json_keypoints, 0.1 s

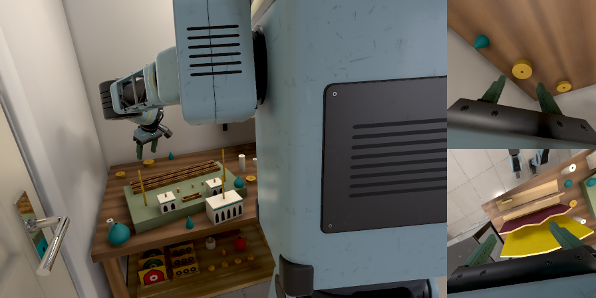R 341 -132 279, 0 0 -100, 0 100 0, 110. L 574 527 58, 20 28 -94, -79 61 1, 64. Base. Camera -451 261 513, 91 -5 -41, -7 -100 -5
{"right": {"points": [340.9, -131.6, 398.8, 340.9, -196.7, 278.9, 341.0, -66.7, 278.8]}, "left": {"points": [550.5, 493.7, 171.0, 541.1, 552.3, 58.7, 607.6, 501.2, 57.7]}, "base": [0.0, 0.0, 0.000]}

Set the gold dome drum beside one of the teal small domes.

{"right": {"points": [340.8, -131.9, 399.0, 340.8, -197.0, 279.0, 340.9, -67.0, 278.9]}, "left": {"points": [550.9, 493.1, 155.9, 542.0, 551.8, 43.5, 608.4, 500.6, 42.8]}, "base": [0.0, -0.1, 0.000]}
